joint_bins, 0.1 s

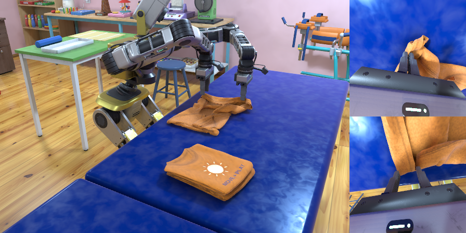R joints 117 -17 -109 93 -63 64 94, 275 147 56, 0 0 -100, 9 -100 0, 44. L joints 98 39 -101 97 95 -84 -118, 466 166 53, 0 0 -100, 9 -100 0, 4. Torso joints 230. Base. Camera 924 -1173 615, -48 77 -43, 85 52 -1

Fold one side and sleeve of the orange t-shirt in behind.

129 129 130 128 129 130 126 101 128 129 128 128 128 128 128 12 128 128 128 128
